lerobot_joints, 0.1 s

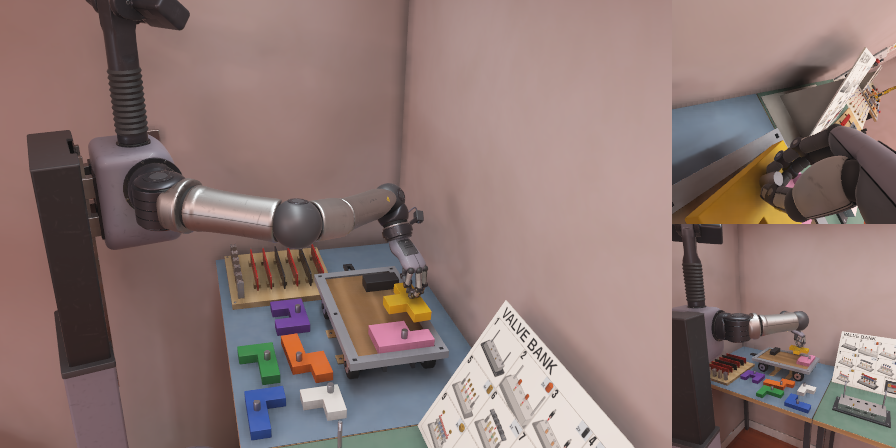R joints 91 50 80 82 -119 -100 117, 546 -319 145, -4 1 -100, 8 -100 -1, 6, tips 13 31 104, 20 51 105, 5 48 105, -8 36 47. Torso joints 816. Base. Camera -105 -1367 873, 37 83 -42, 91 -41 1
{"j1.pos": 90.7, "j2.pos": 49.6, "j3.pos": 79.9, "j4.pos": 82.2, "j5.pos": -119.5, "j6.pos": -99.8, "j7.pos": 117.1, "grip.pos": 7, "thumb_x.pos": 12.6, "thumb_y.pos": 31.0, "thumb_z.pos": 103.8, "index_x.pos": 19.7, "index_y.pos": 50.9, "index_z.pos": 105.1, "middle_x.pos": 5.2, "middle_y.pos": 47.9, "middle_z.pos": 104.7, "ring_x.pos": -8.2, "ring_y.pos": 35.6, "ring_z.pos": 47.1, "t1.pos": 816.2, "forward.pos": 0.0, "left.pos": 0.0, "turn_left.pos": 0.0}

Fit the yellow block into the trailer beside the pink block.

{"j1.pos": 87.9, "j2.pos": 49.5, "j3.pos": 82.4, "j4.pos": 81.5, "j5.pos": -121.3, "j6.pos": -100.2, "j7.pos": 117.6, "grip.pos": 0, "thumb_x.pos": 13.8, "thumb_y.pos": 41.5, "thumb_z.pos": 100.7, "index_x.pos": 18.9, "index_y.pos": 44.0, "index_z.pos": 103.3, "middle_x.pos": 5.0, "middle_y.pos": 43.9, "middle_z.pos": 102.7, "ring_x.pos": -8.2, "ring_y.pos": 35.6, "ring_z.pos": 47.0, "t1.pos": 817.2, "forward.pos": -0.1, "left.pos": -0.1, "turn_left.pos": 0.0}
